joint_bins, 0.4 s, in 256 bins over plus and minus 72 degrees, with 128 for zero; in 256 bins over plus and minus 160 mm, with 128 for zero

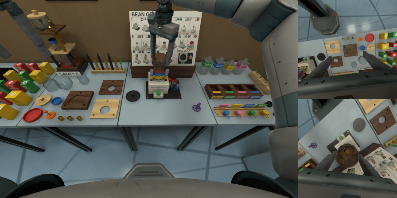R joints 106 20 -92 84 -76 94 -71, 649 -67 224, 0 0 -100, 71 70 0, 91. L joints 130 64 -99 107 -64 111 -134, 478 408 351, 0 0 -100, 0 100 0, 128. Torso joints 677. Base. Camera 131 1 545, 61 -1 -79, -1 -100 0

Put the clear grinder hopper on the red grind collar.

128 128 128 128 128 128 128 211 128 128 128 128 128 128 128 255 128 128 128 128
